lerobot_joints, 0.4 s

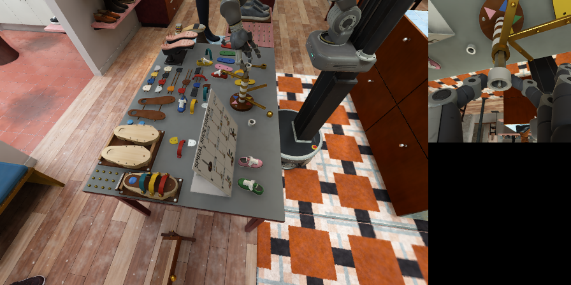R joints -2 35 15 94 -17 85 102, 520 181 282, -39 18 -90, -42 -91 0, 36, tips 0 -31 175, 30 105 172, 0 28 178, -30 95 176. Torso joints 826. Base. Camera 616 1067 858, 6 -54 -84, -100 -8 -1
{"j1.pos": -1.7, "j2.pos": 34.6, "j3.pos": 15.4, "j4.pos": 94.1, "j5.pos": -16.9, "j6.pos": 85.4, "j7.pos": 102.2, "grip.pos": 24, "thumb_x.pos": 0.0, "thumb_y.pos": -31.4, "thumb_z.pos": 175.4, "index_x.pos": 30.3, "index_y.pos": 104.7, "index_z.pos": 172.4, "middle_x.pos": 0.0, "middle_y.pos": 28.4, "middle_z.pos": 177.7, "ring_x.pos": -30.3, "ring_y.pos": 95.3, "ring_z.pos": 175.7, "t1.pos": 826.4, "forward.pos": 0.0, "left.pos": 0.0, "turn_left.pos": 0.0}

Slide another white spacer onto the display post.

{"j1.pos": -2.4, "j2.pos": 38.5, "j3.pos": 14.4, "j4.pos": 95.4, "j5.pos": -14.7, "j6.pos": 78.7, "j7.pos": 103.6, "grip.pos": 14, "thumb_x.pos": 0.0, "thumb_y.pos": -18.0, "thumb_z.pos": 171.5, "index_x.pos": 30.3, "index_y.pos": 108.1, "index_z.pos": 169.4, "middle_x.pos": 0.0, "middle_y.pos": 8.6, "middle_z.pos": 171.3, "ring_x.pos": -30.3, "ring_y.pos": 94.9, "ring_z.pos": 175.8, "t1.pos": 826.4, "forward.pos": 0.0, "left.pos": 0.0, "turn_left.pos": 0.0}
